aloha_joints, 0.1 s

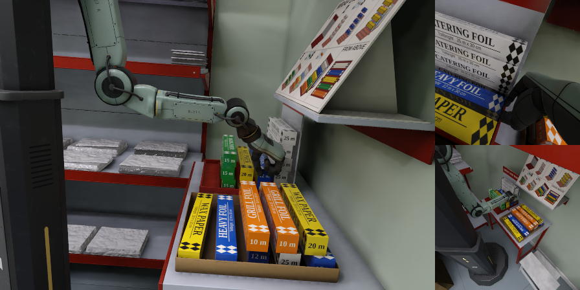R joints 46 3 84 16 -49 7, 507 -327 875, 27 21 -94, 60 -80 0, 3, tips 19 40 147, 21 72 149, 8 52 86, -14 49 76. Torso joints 827. Base. Camera -382 -790 1210, 77 59 -25, 62 -78 7
[0.807, 0.055, 1.469, 0.273, -0.848, 0.123, 0.03, 0.019, 0.040, 0.147, 0.021, 0.072, 0.149, 0.008, 0.052, 0.086, -0.014, 0.049, 0.076, 0.827, 0.000, 0.000, 0.000]

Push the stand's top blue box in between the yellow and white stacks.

[0.829, 0.052, 1.484, 0.289, -0.866, 0.099, 0.06, 0.019, 0.035, 0.148, 0.020, 0.077, 0.150, 0.008, 0.053, 0.084, -0.014, 0.049, 0.074, 0.827, 0.000, 0.000, 0.000]
